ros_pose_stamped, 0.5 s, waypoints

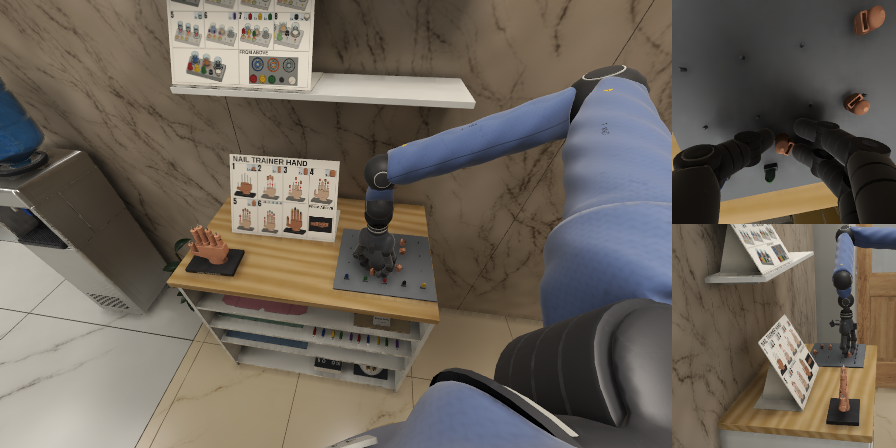R 558 -389 33, -4 -2 -100, -75 -66 4, 20, tips 0 -22 177, 15 20 178, -15 20 178. Head -26 43. Camera 131 -44 745, 65 -31 -69, -43 -90 0
pose: {position: {x: 0.5579, y: -0.3888, z: 0.0332}, orientation: {x: 0.910, y: -0.415, z: -0.012, w: 0.019}}
gripper: {position: 0.0199}
thumb: {thumb_x: 0.0000, thumb_y: -0.0221, thumb_z: 0.1765}
index: {index_x: 0.0152, index_y: 0.0200, index_z: 0.1777}
middle: {middle_x: -0.0152, middle_y: 0.0205, middle_z: 0.1783}
head: {pan: -0.450, tilt: 0.756}

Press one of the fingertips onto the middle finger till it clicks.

pose: {position: {x: 0.5572, y: -0.3890, z: 0.0336}, orientation: {x: 0.910, y: -0.415, z: -0.011, w: 0.018}}
gripper: {position: 0.0092}
thumb: {thumb_x: 0.0000, thumb_y: -0.0171, thumb_z: 0.1765}
index: {index_x: 0.0152, index_y: 0.0160, index_z: 0.1777}
middle: {middle_x: -0.0152, middle_y: 0.0137, middle_z: 0.1783}
head: {pan: -0.448, tilt: 0.756}
